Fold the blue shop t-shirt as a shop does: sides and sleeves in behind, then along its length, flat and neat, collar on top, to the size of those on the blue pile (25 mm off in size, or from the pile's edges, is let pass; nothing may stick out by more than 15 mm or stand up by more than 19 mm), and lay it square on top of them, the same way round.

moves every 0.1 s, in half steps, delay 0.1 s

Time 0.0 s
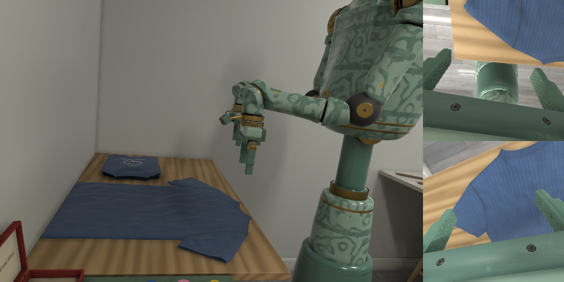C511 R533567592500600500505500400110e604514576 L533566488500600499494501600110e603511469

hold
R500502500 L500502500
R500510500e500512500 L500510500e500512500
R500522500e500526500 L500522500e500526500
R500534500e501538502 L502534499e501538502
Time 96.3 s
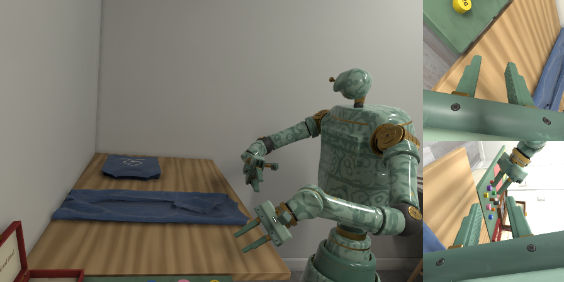C511 R554593530506528404522406474034e574577652 L532609454423563497448440561034e646584465

R485564574550448561500e485466502
R476556581549450557500e485466502
R470546587546450552500e486466504
R465536592545450546500e488466503
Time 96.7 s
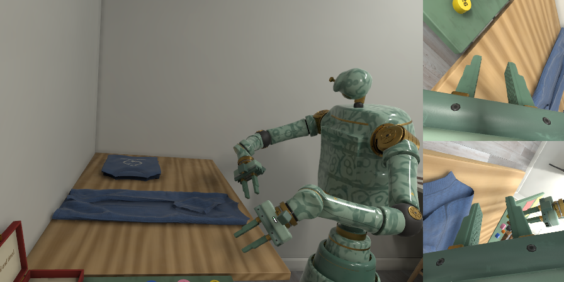C511 R550607545516565426572441464034e570570653 L532609453423563497448440561034e646584465

R461528592544454539500e489468502
R460518590542456533500e491470501
R461510588539458528500e491472501
R462502582537462525500e494474501
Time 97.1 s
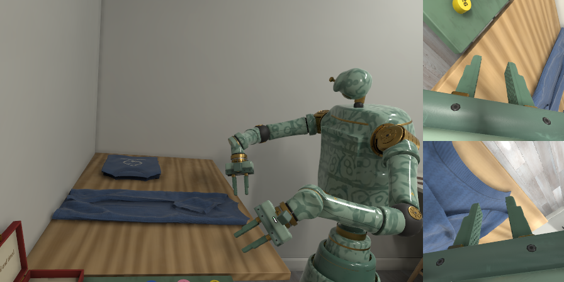C511 R542614565513589456595477481034e568563654 L532609453423563497448440561034e646584465

R464496577534466519500e494478501
R467492570531470517500e494478501
R471492561526474513500e496482500
R475488552524478509500e497486499
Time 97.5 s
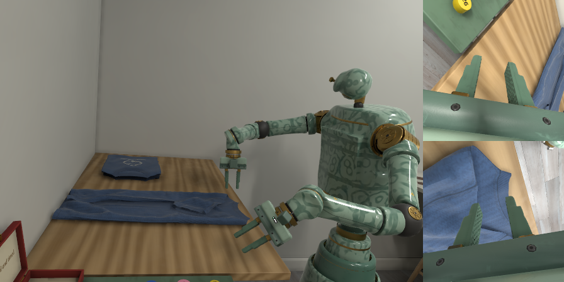C511 R533614582506598482600495503034e567558655 L532609454423563497448440561034e646584465

R481488543520482507500e497490499
R485490534516486507500
R488492523512490505500
R494496513
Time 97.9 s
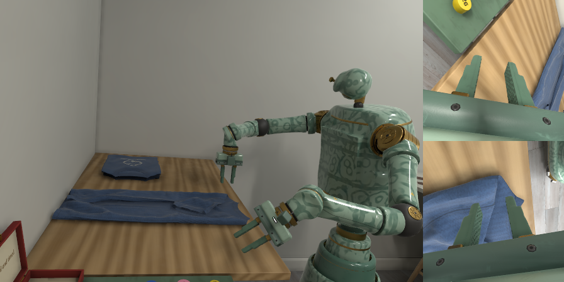C511 R528612591501600497599500517034e566556655 L532609453423563497448440561034e646584465

R499498505503498501500
hold
hold
R500500500500500500496 L502498508497506499496
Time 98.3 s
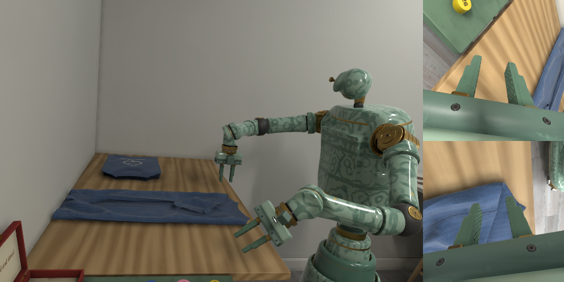C511 R527611593500600500598500520034e566555655 L532609453423563497448440561034e646584465

L504498514495512499500
R500502500 L504496519494514497500
L503496521494516497500
R502502499 L504496523493516495500
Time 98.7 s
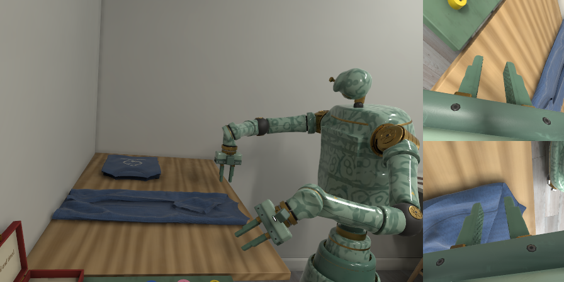C511 R527611593500600500598500520030e566555655 L532609456423564500452443566030e646583465

R502502499 L504498523491518496500
R501502502 L503496526491520496500
R501502502 L504496528491520496500
R500502500 L505496529490522494500
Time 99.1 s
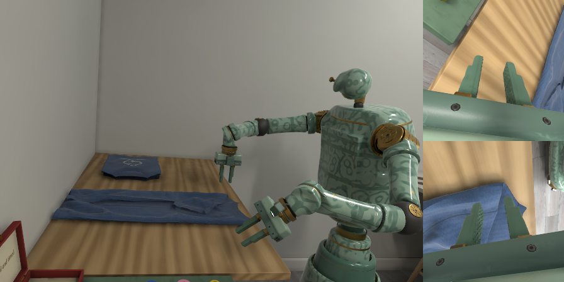C511 R527612593500600500598500520030e566556655 L533609461426567506460449576030e645582464

R500502500 L505496529490522494500
R500502500 L505496529490522494500
R500504500 L505496532490524494500
R500504500 L506496534490526494500
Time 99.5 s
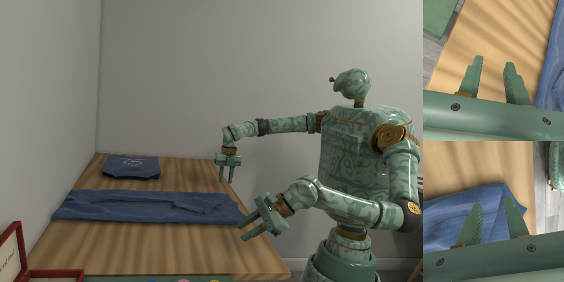C511 R527613593500600500598500520030e566556654 L534608467430570512471456585030e644581463

R500504500 L506498534490526494500
L506498534488526495500
R500502500 L506498534487526494500
R500504500 L505498536487528494500
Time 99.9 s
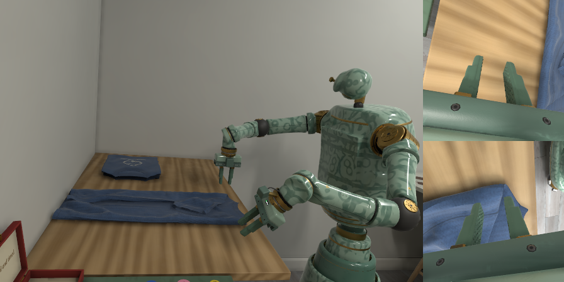C511 R527614593500600500598500520030e566557654 L535608474436574519486465593030e641579464

R501504502 L505498536487528494500
R501504502 L505498536487528494500
R500504500 L505498536487528494500
R500504500 L505502536487530494500
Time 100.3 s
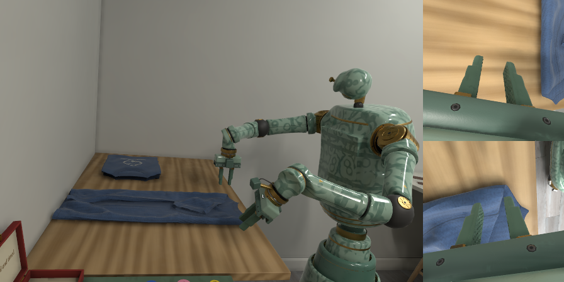C511 R527615593500600500598500520030e566557654 L535607482444579524505475597030e637578465

R500504500 L505502536487530494500
R500504500 L505502536486528492500
R500504500 L505502536486528492500
R500504500 L506502538487530494500
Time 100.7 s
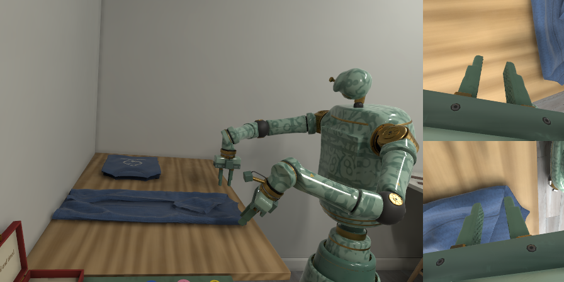C511 R527616593500600500598500520030e566558654 L536608489453584526522483596030e632577466

R500504500 L505504536487530494500
R500504500 L505506536487530494500
L504506535487528494500
R500502500 L505506536487528494500
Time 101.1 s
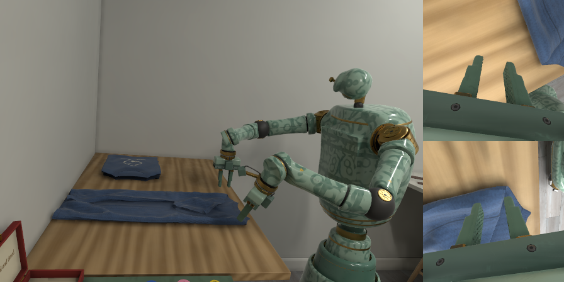C511 R526617593500600500598500520030e567558653 L537609498464590527545491589030e626576469

R500504500 L504506535487528494500
R501504502 L504510535487528494500
R501504502 L504510535487528494500
R500504500 L504510535487528494500
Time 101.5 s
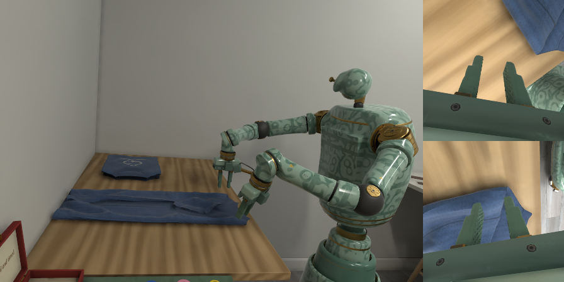C511 R526618593500600500598500520030e567559653 L538611504473593525560496580030e620575474

R500504500 L503510533487526494500
R500504500 L504512530487526494500
R500504500 L504510530488526495500
R500502500 L504510530488524495500
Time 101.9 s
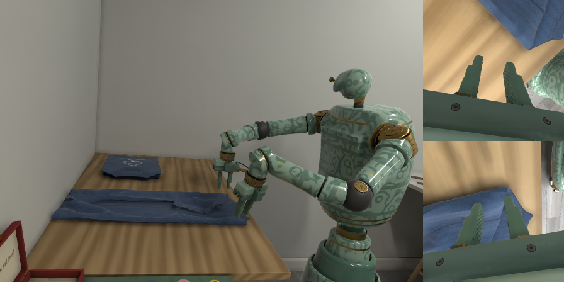C511 R526619593500600500598500520030e567560653 L538614512484597519577500564030e614574479

R500502500 L503510529488524495500
R500502500 L503510529490524494500
R500504500 L503512529490522494500
L503510526490522494500
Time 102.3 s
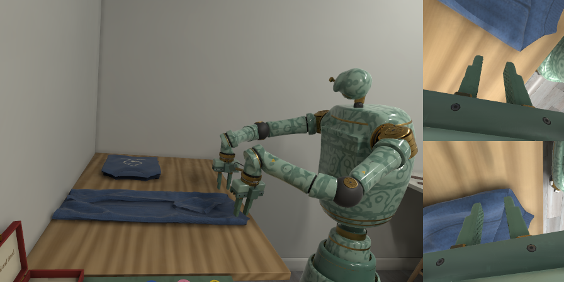C511 R526620593500600500598500520030e567560653 L538616519491599513587502549030e610574484

R502502499 L502510524491520496500
R502502499 L502510524491520496500
L503510521491518496500
R500502500 L502508520492516498500
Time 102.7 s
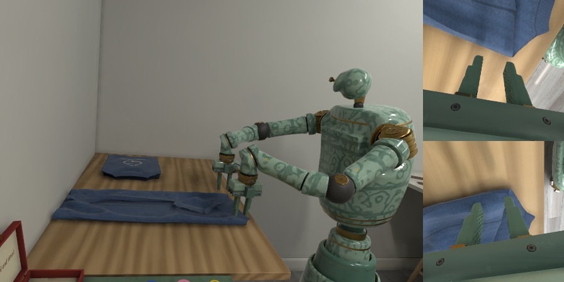C511 R526621593500600500598500520030e567560652 L539619524496600507594501534030e606574489

L502506520494516497500
R501502502 L501506518494514497500
L502506515494512497500
L502502508496508498500
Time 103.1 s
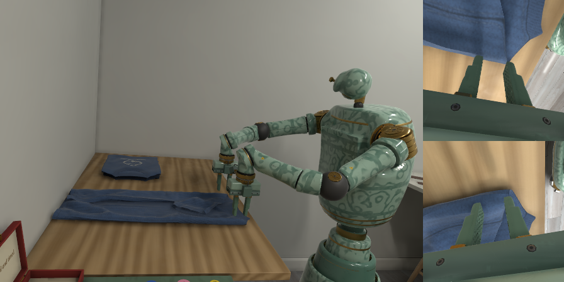C511 R526621593500600500598500520030e567561652 L539621528499600502597500523030e603573494

L501500502
hold
hold
R500500500 L501500502
R499508498 L500508500
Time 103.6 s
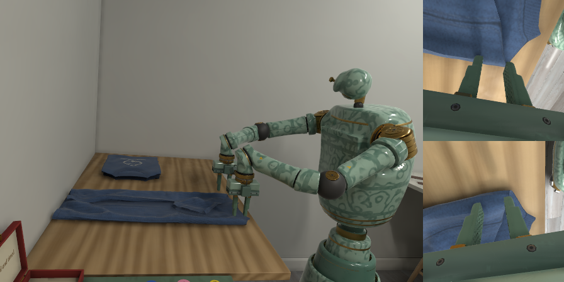C511 R526622593500600500598500520030e567561652 L539622529500600500598500519030e602573495

R499518498 L500518500
R499526498 L499526498498500501500
R499528498 L499528498
R499526498 L499526498
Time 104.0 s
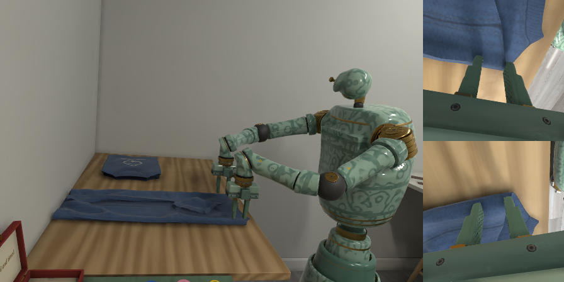C511 R525625592500600500598500520030e567563651 L539625529500600500598500519030e603575496

R499522498 L500522500501500502500
R502516499 L502514499
R502510499 L502508499
R500508500
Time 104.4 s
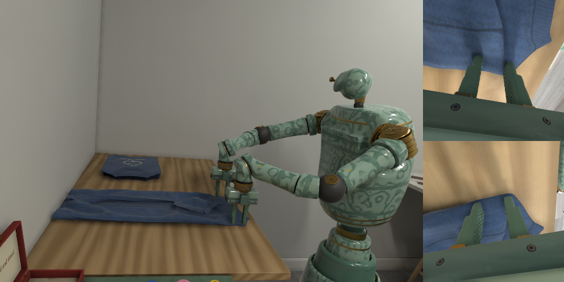C511 R525629592500600500598500520030e568565650 L539629529499600500598501519030e604577497

hold
hold
R502506499
R502504499
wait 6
R500506500500500500496 L500504500499500498496
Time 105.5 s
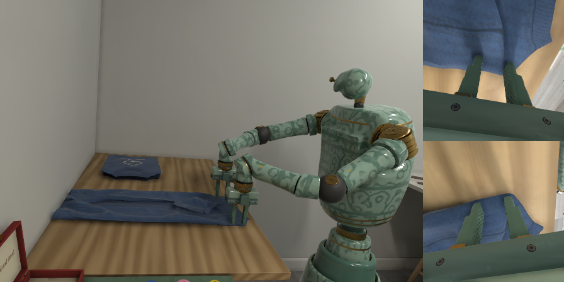C511 R525629592500600500598500520030e568565650 L538630529499600500598501519030e604577497

hold
R500504500499500498493 L499506498500500500496
R498506501
R497506499500500500496 L499504498502500499495
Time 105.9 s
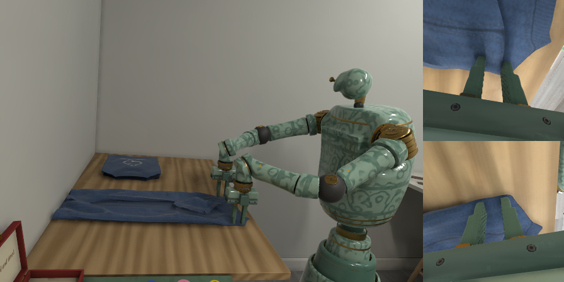C511 R525629592500600500598500520022e568565650 L538630529499600499598501520023e604577497

R497504499
R498506501500500500495 L497506499499500498496
R498506501
R497504502500500500496 L499506498500500500495
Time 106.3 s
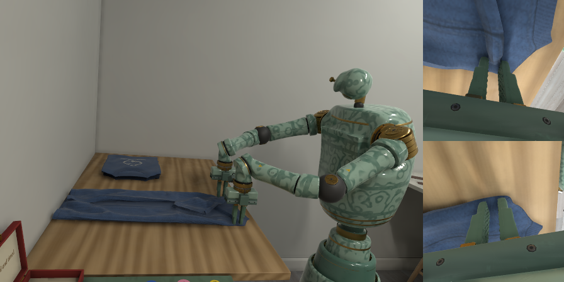C511 R524629592500600500598500520014e568565649 L538630529499600500598501519015e603577498

R496506500 L497506499
R496506500500500500497 L497504499500500500497
hold
hold
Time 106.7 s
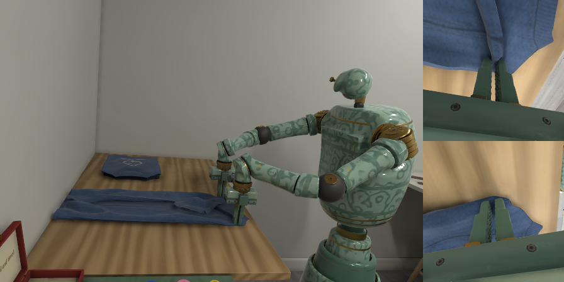C511 R524629592500600499598500520007e568565649 L537630529499600500598501519007e603577498

L500506500
R498504501
hold
R498506501
R500506500
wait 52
R501498502 L500496500
R501490502 L502486499501500497500
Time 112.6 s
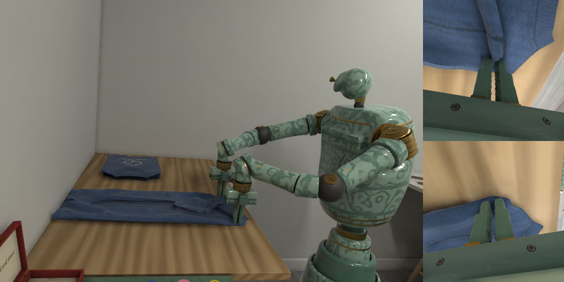C511 R524629592500600499598500520007e568565649 L537630529499600500598501519007e603577498

R503480501501500502495 L503478501501500497495
R505470501 L505470501
R508466502 L508466502
R510466501 L510466501
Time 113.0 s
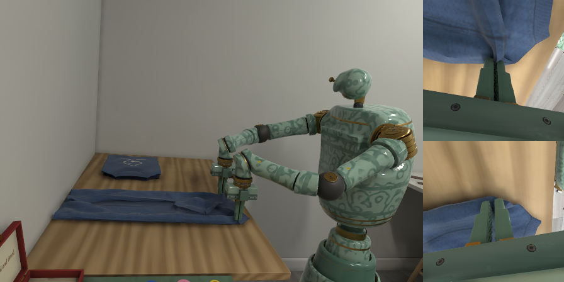C511 R524624592500600500598501520006e567563650 L538625529500600500598500519003e602575497

R513466502 L513466502
R514466504 L515466503
R515466503 L515466503
R516468504502500499500 L517468502
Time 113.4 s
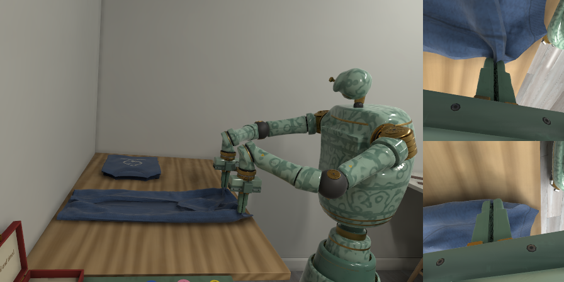C511 R527617593499600500598501520003e567559653 L540617529500600500598500519003e603572493

R518470503 L518470503
R517474502 L516472504
R515478503 L514476504
R511480503 L513482502501500497500
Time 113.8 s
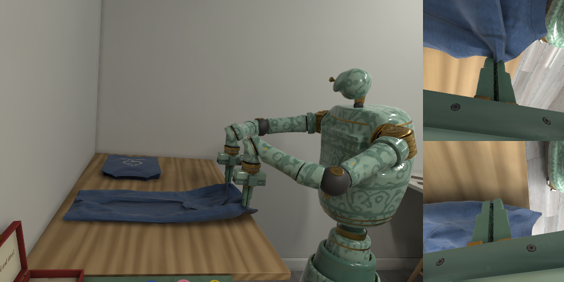C511 R530611593499600500598500520003e566556656 L544611530500600500598500519003e603569490

R508488502 L510490501
hold
hold
hold
L500498500
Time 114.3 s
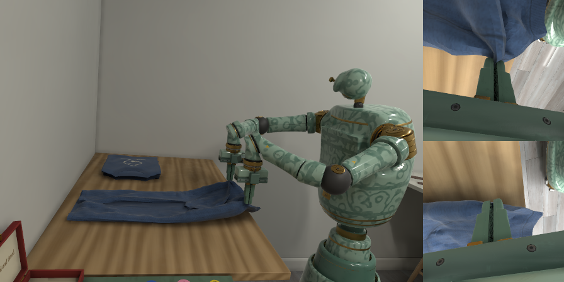C511 R531609594500600501598500520003e566554657 L545609530501600500598499520003e603567489

hold
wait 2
R507488500 L508490502
R515478503 L515478503
R521470504 L521470504
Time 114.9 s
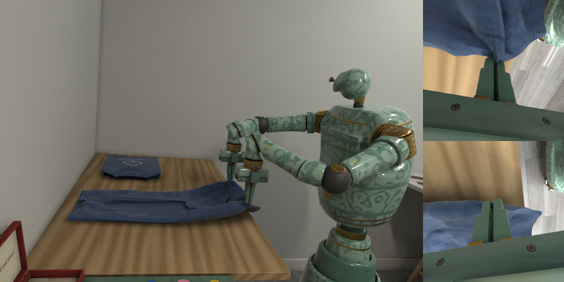C511 R532608594500600500598500520003e566554658 L546608530501600500598499520003e603567489

R524466505 L524468505
R525464504 L528464505
R528460505 L531460505500500500500
R531458505 L531456505
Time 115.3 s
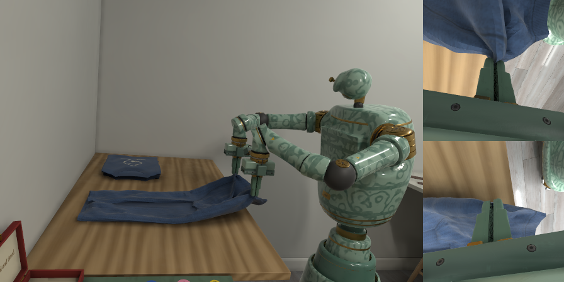C511 R537601594499600500598500520003e566549661 L551601531500600500598500520003e603562485

R532454507 L531456505
R532452507 L531454505e501468486
R534452506 L534454506e502468487
R534452506 L534452506e502462487
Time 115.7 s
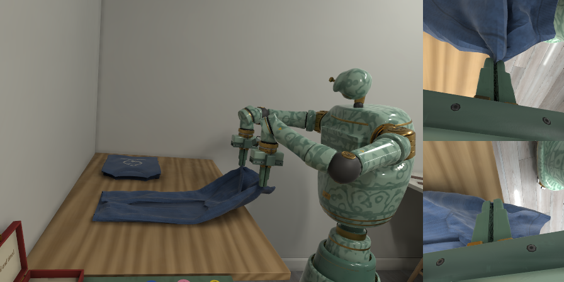C511 R544591596499600500598501520003e566543664 L557591533500600500598500520003e604555481

R534452506 L534452506e502458487
R534454506499500498500 L534454506e503460489
R531456505 L534454506e504460491
R529456506 L531456505498500501500
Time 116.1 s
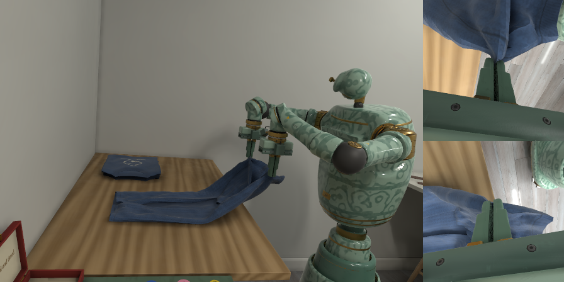C511 R551581597500600500598500520003e567535667 L564581534500600500598500520003e605547478

R529458506 L529460506
R526462506 L526462506
R525466504 L524464505
R523470503 L521470504
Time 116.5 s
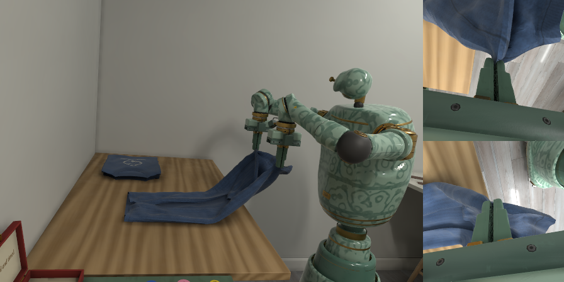C511 R557572598500600500598500520003e569528669 L570573535499600500598501520003e606539476

R518474503 L518476503
R508484502 L511486503
R503494501
L500498500
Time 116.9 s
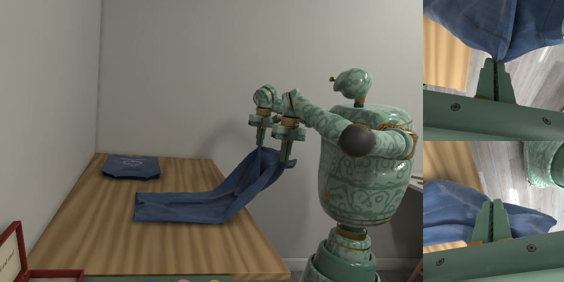C511 R560568599500600500598500520003e570524670 L573569536500600500598501520003e607534475

hold
hold
hold
hold
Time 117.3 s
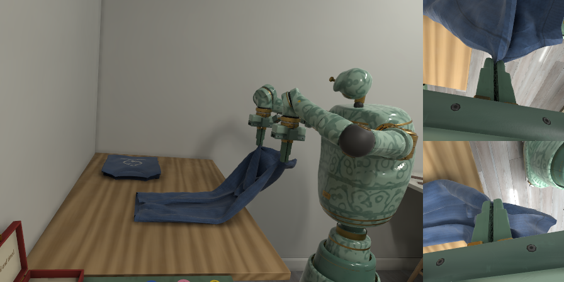C511 R560568599500600500598500520003e570524670 L573569536500600500598500520003e607534475

hold
hold
hold
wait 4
B502500500
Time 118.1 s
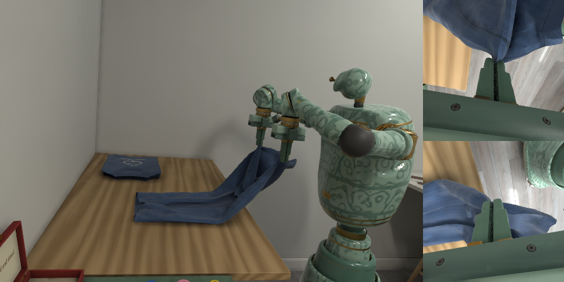C511 R560568599500600500598500520003e570524670 L573569536500600500598500520003e607534475

B504500500
B505500500
B507500500
L503498501 B509500500
